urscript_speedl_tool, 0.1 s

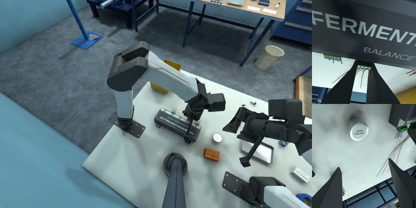R 320 534 186, -19 85 49, -88 -37 29, 75. L 174 601 293, 22 89 40, -88 0 48, 19. Camera 631, 0 85 53, 100 0 0

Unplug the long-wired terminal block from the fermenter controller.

speedl(in_tool([0.000, 0.000, 0.000, 0.00, 0.00, 0.00]), a=5) # right
rq_move(0) # right
speedl(in_tool([-0.221, -0.047, 0.037, 0.05, -0.88, -0.46]), a=5) # left
rq_move(225) # left
